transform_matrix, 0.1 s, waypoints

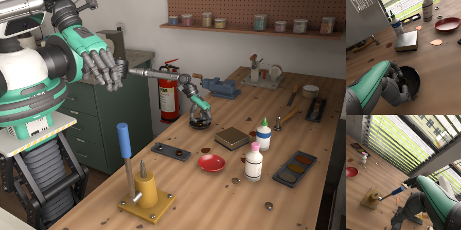R 431 -6 432, 0 0 -100, 100 0 0, 96, tips 15 -12 123, 21 106 124, 4 106 125, -13 107 122, -28 104 102. L 382 563 13, -1 -24 -97, -98 -19 6, 14, tips 17 -27 106, 17 -68 108, 6 -44 73, -10 -42 63, -22 -40 57. Camera 985 -458 680, -53 71 -46, 82 57 -5
right matrix: 0.000 1.000 0.001 0.431 1.000 0.000 0.002 -0.006 0.002 0.001 -1.000 0.432; gripper: 0.096; thumb: 0.015 -0.012 0.123; index: 0.021 0.106 0.124; middle: 0.004 0.106 0.125; ring: -0.013 0.107 0.122; little: -0.028 0.104 0.102
left matrix: 0.194 -0.981 -0.014 0.382 -0.954 -0.186 -0.237 0.563 0.230 0.060 -0.971 0.013; gripper: 0.014; thumb: 0.017 -0.027 0.106; index: 0.017 -0.068 0.108; middle: 0.006 -0.044 0.073; ring: -0.010 -0.042 0.063; little: -0.022 -0.040 0.057

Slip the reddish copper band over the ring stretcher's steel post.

left matrix: 0.186 -0.982 -0.016 0.382 -0.954 -0.176 -0.241 0.563 0.234 0.061 -0.970 0.013; thumb: 0.017 -0.026 0.106; index: 0.017 -0.067 0.108; ring: -0.010 -0.042 0.064; little: -0.022 -0.041 0.057
